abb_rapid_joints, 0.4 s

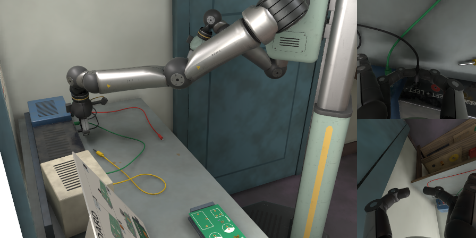R joints 4 10 -22 132 20 -108 -104, 480 -151 178, 40 8 -91, -32 94 -6, 24, tips 0 -22 129, 23 103 129, 0 20 131, -23 102 129. L joints 48 7 13 39 -27 -81 -32, 728 303 39, 13 -13 -98, -70 69 -19, 3, tips 0 12 127, 23 -99 132, 0 -8 130, -23 -102 130. Torso joints 754. Base. Camera -38 1271 691, 33 -83 -45, -93 -37 0
T_ROB_R: MoveAbsJ [3.9,10.5,-21.6,132.0,20.0,-108.5,-103.6], vmax, fine, tool0;
T_ROB_R: g_MoveTo 24.4;
T_ROB_R: Set_thumb [0.0,-21.9,128.7];
T_ROB_R: Set_index [23.0,102.6,129.2];
T_ROB_R: Set_middle [0.0,20.2,130.6];
T_ROB_R: Set_ring [-23.0,102.4,129.2];
T_ROB_L: MoveAbsJ [48.3,7.3,13.3,39.0,-27.1,-80.9,-32.0], vmax, fine, tool0;
T_ROB_L: g_MoveTo 2.8;
T_ROB_L: Set_thumb [0.0,12.5,127.3];
T_ROB_L: Set_index [23.0,-99.4,132.1];
T_ROB_L: Set_middle [0.0,-8.0,129.7];
T_ROB_L: Set_ring [-23.0,-101.6,130.1];
Set_torso [753.9];
Set_base [0.0,0.0,0.0];

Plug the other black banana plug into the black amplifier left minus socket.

T_ROB_R: MoveAbsJ [4.0,10.5,-21.6,131.8,20.0,-108.5,-103.6], vmax, fine, tool0;
T_ROB_R: g_MoveTo 24.2;
T_ROB_R: Set_thumb [0.0,-22.1,128.8];
T_ROB_R: Set_index [23.0,102.6,129.3];
T_ROB_R: Set_middle [0.0,20.7,130.5];
T_ROB_R: Set_ring [-23.0,102.1,129.5];
T_ROB_L: MoveAbsJ [48.0,7.8,15.2,39.1,-28.9,-79.0,-33.7], vmax, fine, tool0;
T_ROB_L: g_MoveTo 0.0;
T_ROB_L: Set_thumb [0.0,-2.6,116.9];
T_ROB_L: Set_index [23.0,-99.3,132.2];
T_ROB_L: Set_middle [0.0,18.0,109.3];
T_ROB_L: Set_ring [-23.0,-101.5,130.2];
